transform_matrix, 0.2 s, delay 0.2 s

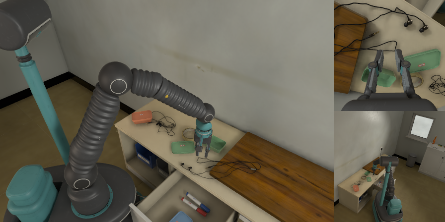R 552 144 460, 0 0 -100, -95 30 0, 26. Camera 399 -596 1282, 0 79 -61, 100 -4 -4
matrix: -0.297 -0.955 -0.003 0.552 -0.955 0.297 0.004 0.144 -0.003 0.004 -1.000 0.460; gripper: 0.026

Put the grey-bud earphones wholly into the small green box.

matrix: 0.369 -0.929 0.000 0.600 -0.929 -0.369 -0.004 0.109 0.004 0.001 -1.000 0.475; gripper: 0.080
